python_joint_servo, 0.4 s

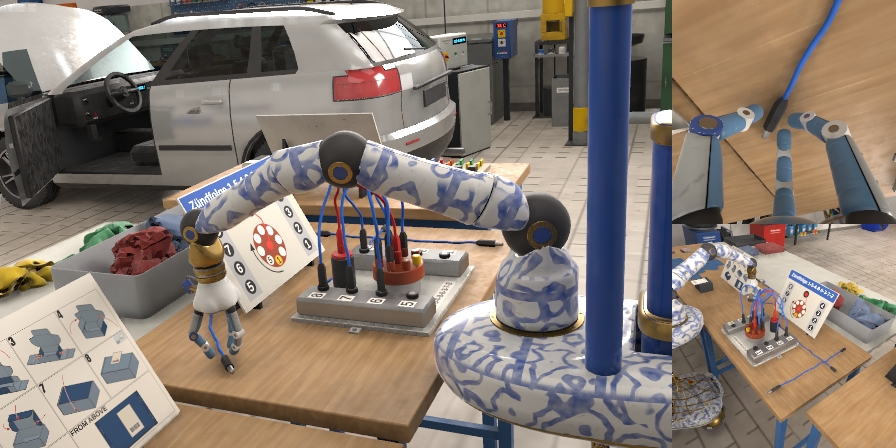R joints -20 61 -18 61 15 65 143, 640 103 860, -6 -5 -100, -76 -65 8, 26, tips 0 -35 147, 12 7 146, -12 7 146. Torso joints 542. Base. Camera -121 1181 1496, 40 -87 -30, -91 -39 -9
arm.servo_j([-0.345, 1.059, -0.317, 1.063, 0.267, 1.126, 2.487])
arm.gripper.move(0.026)
arm.move_thumb(0.000, -0.035, 0.147)
arm.move_index(0.012, 0.007, 0.146)
arm.move_middle(-0.012, 0.007, 0.146)
torso.move(0.542)
base.move(0.000, 0.000, 0.000)

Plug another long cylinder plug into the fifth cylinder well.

arm.servo_j([-0.342, 1.047, -0.308, 1.106, 0.256, 1.093, 2.431])
arm.move_thumb(0.000, -0.036, 0.147)
arm.move_middle(-0.011, 0.007, 0.146)
